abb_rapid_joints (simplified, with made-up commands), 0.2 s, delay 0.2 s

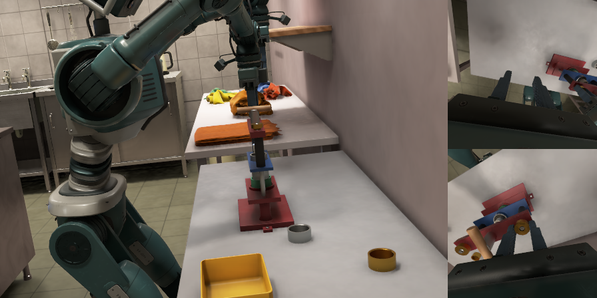R joints 126 -2 -116 92 -52 67 88, 386 68 267, 1 0 -100, 20 98 0, 27. L joints 133 55 -116 100 -65 96 -139, 436 292 366, 0 0 -100, 0 -100 0, 42. Torso joints 393. Base. Camera 320 -1335 496, -2 97 -22, 99 -1 -11
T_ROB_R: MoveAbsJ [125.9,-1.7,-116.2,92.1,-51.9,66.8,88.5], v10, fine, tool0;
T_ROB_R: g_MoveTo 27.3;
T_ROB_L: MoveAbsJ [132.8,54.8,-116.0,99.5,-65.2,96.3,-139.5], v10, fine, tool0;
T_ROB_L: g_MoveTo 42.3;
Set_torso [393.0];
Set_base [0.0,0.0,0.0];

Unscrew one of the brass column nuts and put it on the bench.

T_ROB_R: MoveAbsJ [119.6,1.1,-108.9,92.3,-60.1,73.4,41.6], v150, fine, tool0;
T_ROB_R: g_MoveTo 0.4;
T_ROB_L: MoveAbsJ [132.8,54.9,-116.1,99.9,-65.3,96.1,-139.2], v10, fine, tool0;
Set_torso [395.0];
Set_base [-0.1,-0.2,0.0];
